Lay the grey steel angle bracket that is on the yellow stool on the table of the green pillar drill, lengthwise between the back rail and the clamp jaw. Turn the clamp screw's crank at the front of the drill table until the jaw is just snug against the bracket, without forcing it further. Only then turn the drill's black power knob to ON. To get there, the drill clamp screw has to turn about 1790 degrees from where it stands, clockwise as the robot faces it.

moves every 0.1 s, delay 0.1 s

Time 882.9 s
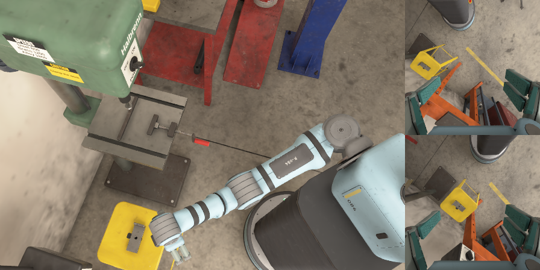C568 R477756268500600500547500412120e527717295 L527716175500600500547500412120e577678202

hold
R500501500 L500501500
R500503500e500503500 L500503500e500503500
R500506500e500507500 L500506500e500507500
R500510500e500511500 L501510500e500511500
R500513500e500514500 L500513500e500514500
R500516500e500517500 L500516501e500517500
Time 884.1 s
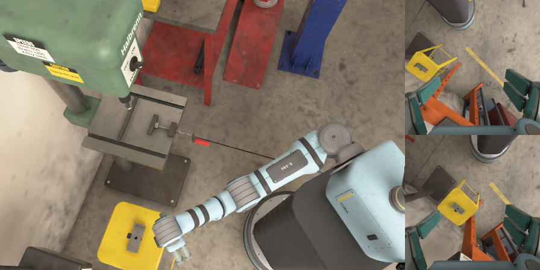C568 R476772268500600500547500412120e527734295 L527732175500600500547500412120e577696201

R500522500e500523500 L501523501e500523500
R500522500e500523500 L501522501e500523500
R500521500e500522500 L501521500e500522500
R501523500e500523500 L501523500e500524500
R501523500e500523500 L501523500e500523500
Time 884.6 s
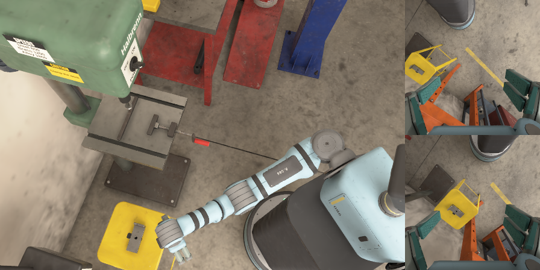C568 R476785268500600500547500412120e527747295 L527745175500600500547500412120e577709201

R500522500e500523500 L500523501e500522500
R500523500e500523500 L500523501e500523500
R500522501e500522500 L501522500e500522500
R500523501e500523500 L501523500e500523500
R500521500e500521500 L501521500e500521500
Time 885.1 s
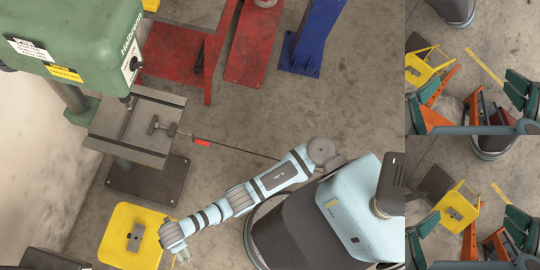C568 R476798269500600500547500412120e527759295 L527759175500600500547500412120e577721201

R501522500e500522500 L501522501e500522500
R501522500e500523500 L501522501e500522500
R500522500e500522500 L500523500e500523500
R500522500e500522500 L500522500e500523500
R500523500e500523500 L501523500e500523500
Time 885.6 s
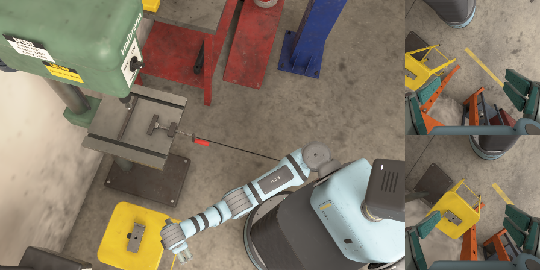C568 R477809268500600500547500412120e527771295 L527770175500600500547500412120e577734201

R500523500e500522500 L501522501e500522500
R500522500e500522500 L501522501e500522500
R501522500e500523500 L501523500e500523500
R500521500e500522500 L500521500e500522500
R500523500e500523500 L500523500e500523500
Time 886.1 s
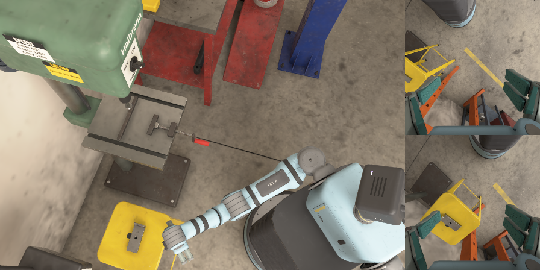C568 R477823268500600500547500412120e527784295 L527783175500600500547500412120e577746201

R500523500e500523500 L501523501e500523500
R500524500e500524500 L501524500e500524500
R500522500e500522500 L500522500e500522500
R501522500e500523500 L501523500e500523500
R501521500e500523500 L501522501e500522500
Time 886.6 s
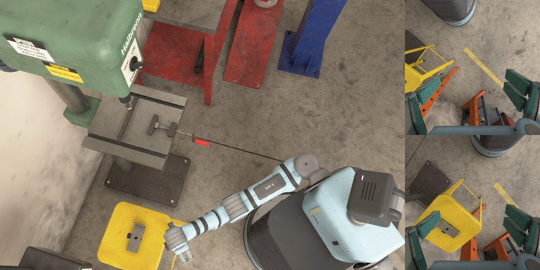C568 R476834268500600500547500412120e527796295 L527795175500600500547500412120e577758201

R500523500e500523500 L501522501e500523500
R500523500e500523500 L500522500e500523500
R500520501e500522500 L500521500e500520500
R500518501e499520500 L501519500e502515501
R500515500e499516500 L501514500e502512501
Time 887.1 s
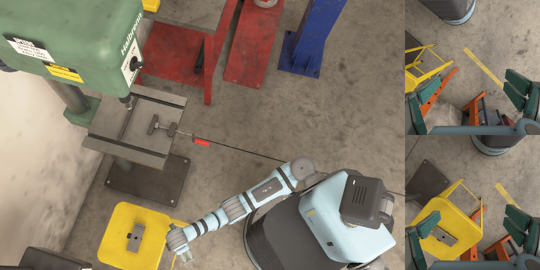C568 R476847269500600500547500412120e527808295 L527808175500600500547500412120e577769202

R501512500e500512500 L500511500e501511500
R500507500e500508500 L500508500e500507500
R500505500 Le500505500
L500502500
hold
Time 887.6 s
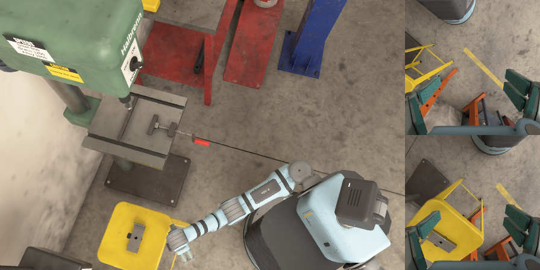C568 R476850268500600500547500412120e527812295 L527811175500600500547500412120e577773202

hold
hold
R498502500501497502460
R495503501502493503460
R490504504504488505460
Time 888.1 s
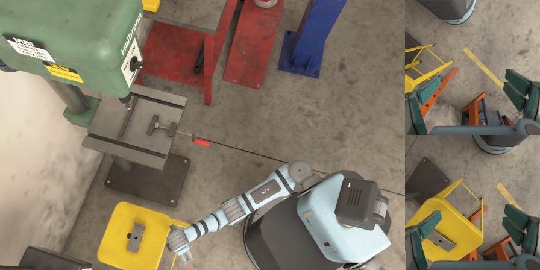C568 R475851269497600502553503415096e527812295 L527811175500600500547500412120e577772202

R486504506505483507460
R483503508508478509463
R480502510511475510500
R480501511513473510500
R482500511513473509500
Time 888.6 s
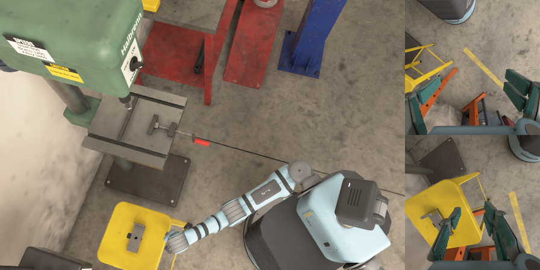C568 R465852274478597514582526449049e528813294 L527811175500600500547500412120e577772202

R483499511514473507500
R483498511515474507500
R483497510516474506500
R483497510517474506500
R484496510517474506500
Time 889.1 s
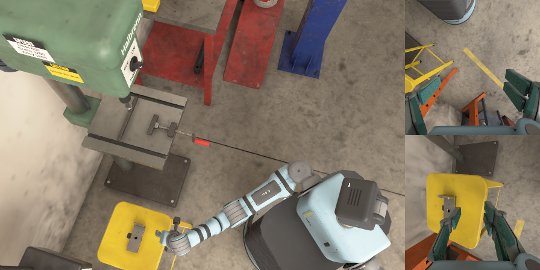C568 R457851279461589524591541497049e530817294 L527811175500600500547500412120e577772202

R484496509517474506500
R484497509518475505500
R485497509519476505500
R485496508519476505500
R485496507519476505500
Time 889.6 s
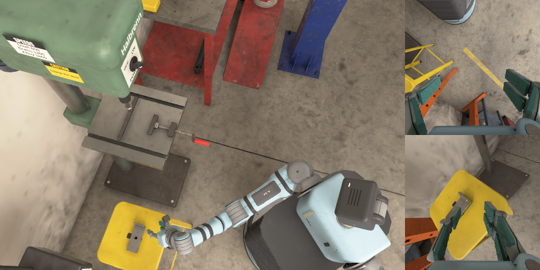C568 R449849283442576528576540551049e532824295 L527811175500600500547500412120e577772202

R485496507520476505500
R486496506520478505500
R487496506521478505500
R488496505521479505500
R490496505519481505500
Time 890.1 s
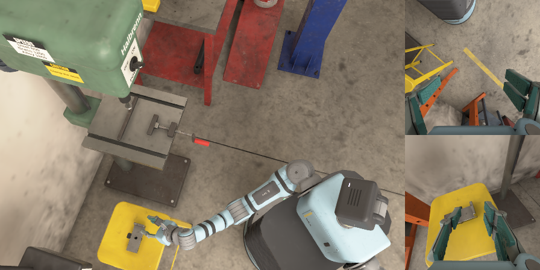C568 R440847287423559525540514590049e535832299 L527811175500600500547500412120e577772202

R492496504516485504500
R495497503512489503500
R497498501507493502500
hold
R499500501501499501500
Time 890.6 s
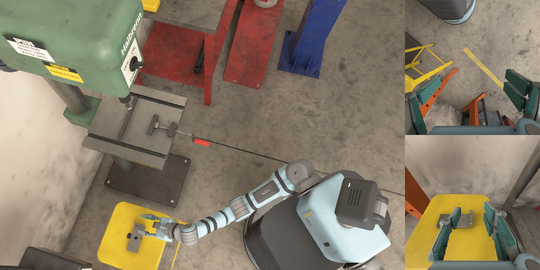C568 R438846288417552522526500597049e536836301 L527811175500600500547500412120e577772202

R500500501
hold
hold
R498504500500500500493
R496510500500500500487
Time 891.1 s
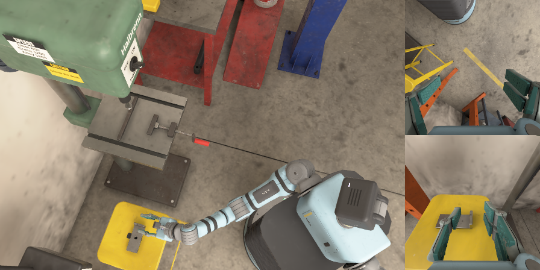C568 R438847288417552522526500597038e536836301 L527811175500600500547500412120e577772202

R493517501
R490523502 Le499504500
R487528502
R487530501499499500500
R490526501
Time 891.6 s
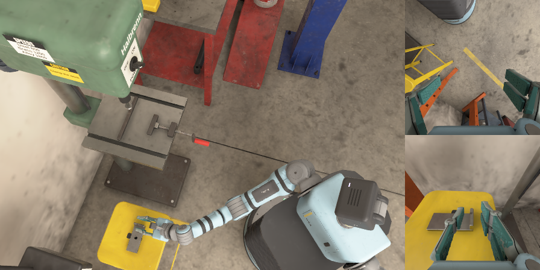C568 R431861289417551522526500597036e534833302 L527811175500600500547500412120e577773202

R492520501
R495513501500499500500
R497508501
hold
hold
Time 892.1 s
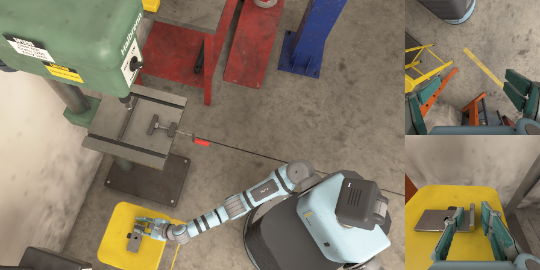C568 R429866289417551521525500597036e531829302 L527811175500600500547500412120e577773202

hold
R500500500500500500465
hold
hold
hold
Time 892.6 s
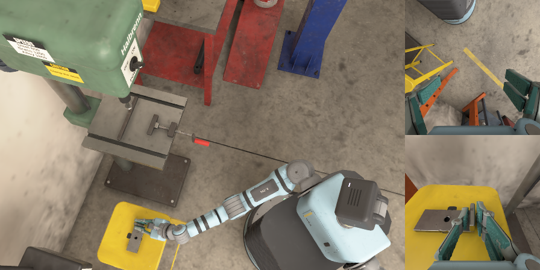C568 R429866289417551521525500597010e531829302 L527811175500600500547500412120e577772202

hold
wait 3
R501499499 L500499500
R501496499e501497500 L500496500e500497500
R501491500e500493500 L500492500e499494500
R500486500e500487501 L501488500e500489500
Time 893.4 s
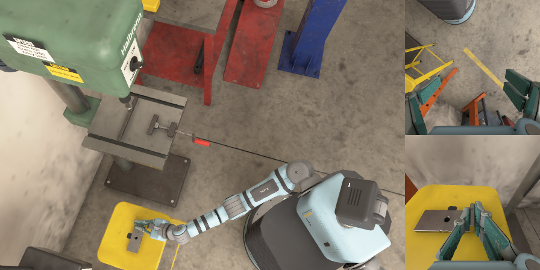C568 R429865289417552522525499597010e531828302 L526810175500600500547500412120e577771202

R500481500e500484501 L501484500e500484500
R501477500e501482501 L501480500e500480500
R501474500498500501500e501480501 L501476500e500476500
R501472500e501480501 L501474500e501474501
R501469500e501479500 L501471500e502471501
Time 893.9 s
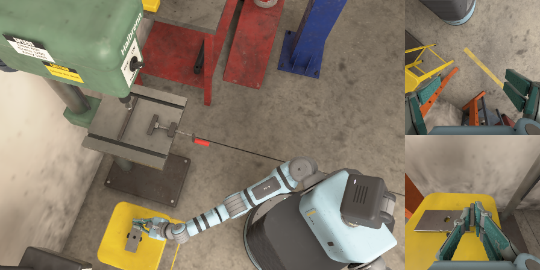C568 R429852289417552521525500597010e531817302 L527797175500600500547500412120e577759202

R501471500e500478500 L501473500e501473501
R501476500e500477500 L500475500e500477500
R500477499e500478500 L500477500e500478500
R500476499e500477500 L500477500e500477500
R501476500e500478500 L501477500e500478500
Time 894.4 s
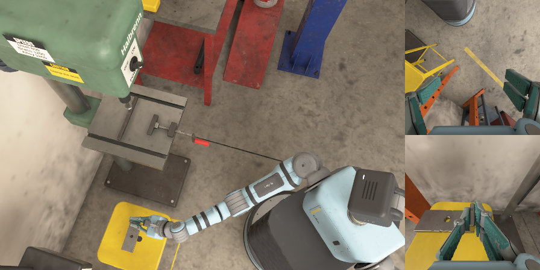C568 R429840289417552521525500597010e531805302 L527785175500600500547500412120e578746202

R501476500e500478500 L501477500e500478500
R501476500e500479500 L501478500e500479500
R501476500e500479500 L500477500e500478500
R501475500e500478500 L500476500e500477500
R501476500e500478500 L501477500e500477500
